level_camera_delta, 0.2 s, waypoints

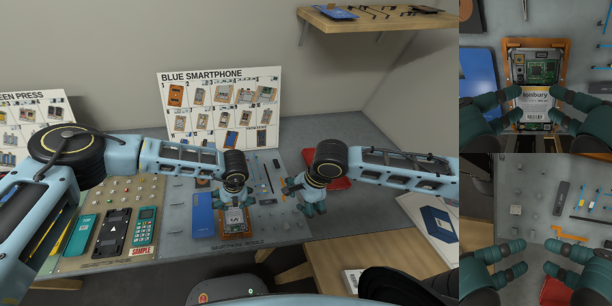R 223 521 234, 0 100 0, -30 0 95, 22, tips 19 -19 109, 19 19 109, -19 18 109, -19 -18 109. L 11 566 245, 0 100 0, 99 0 12, 34, tips 19 25 111, 19 -25 110, -19 -25 111, -19 26 110. Base. Head -8 50. Camera 598, 0 77 64, 100 0 0

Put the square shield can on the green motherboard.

R500501500500500500501t500500500i500500500m500500500r500500500 L498497514499501500497t500499499i500502499m500502499r500498499 B500500500
